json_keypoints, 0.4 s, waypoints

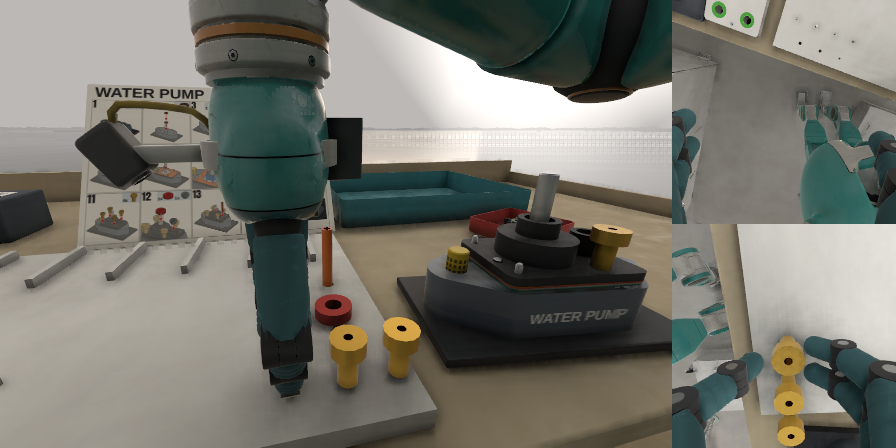R 336 -88 62, 0 -1 -100, 96 -28 0, 30, tips 0 -24 145, 12 23 147, -12 23 147. L 344 276 398, 0 0 -100, 0 -100 0, 126, tips 0 75 145, 12 -74 147, -12 -74 147. Base. Head -29 18. Camera 190 -45 188, 83 -45 -31, -48 -88 0
{"right": {"points": [336.5, -87.6, 181.6, 312.2, -81.3, 61.6, 360.3, -95.2, 61.6], "thumb": [0.0, -24.2, 145.4], "index": [11.5, 23.1, 146.7], "middle": [-11.5, 22.9, 146.8]}, "left": {"points": [343.8, 275.6, 517.6, 343.9, 202.5, 397.7, 343.6, 348.6, 397.6], "thumb": [0.0, 75.1, 145.4], "index": [11.5, -74.1, 146.5], "middle": [-11.5, -74.1, 146.5]}, "base": [0.0, 0.0, 0.000], "head": [-0.499, 0.319]}

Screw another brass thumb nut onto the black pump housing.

{"right": {"points": [336.5, -87.5, 179.0, 316.7, -82.4, 59.0, 356.0, -93.8, 59.0], "thumb": [0.0, -19.2, 145.4], "index": [11.5, 18.1, 146.7], "middle": [-11.5, 17.9, 146.8]}, "left": {"points": [343.8, 275.5, 517.7, 343.9, 202.4, 397.8, 343.6, 348.5, 397.7]}, "base": [0.1, 0.0, 0.000], "head": [-0.496, 0.317]}
